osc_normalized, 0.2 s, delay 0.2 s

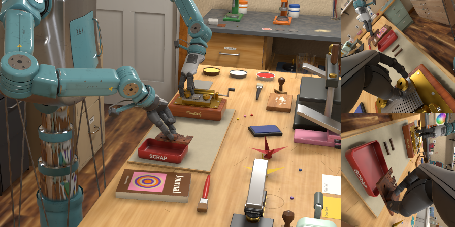R 490 -262 107, 57 -6 -82, 2 100 -6, 8, tips 16 30 124, 16 62 126, 7 45 63. L 446 139 92, 0 0 -100, -1 100 0, 6, tips 1 -33 125, 31 -62 125, 7 -45 69. Base. Camera 843 -1717 755, -22 90 -36, 97 25 2

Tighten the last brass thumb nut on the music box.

[0.000, 0.000, 0.000, 0.000, 0.000, 0.000, 1.00, 0.000, 0.000, 0.000, 0.000, 0.000, 0.000, 0.000, 0.000, 0.000, 0.000, 0.000, 0.000, 0.000, 0.000, 0.000, 0.71, 0.017, -0.025, 0.003, -0.011, 0.021, 0.001, 0.000, 0.000, 0.000, 0.000, 0.000, 0.000]
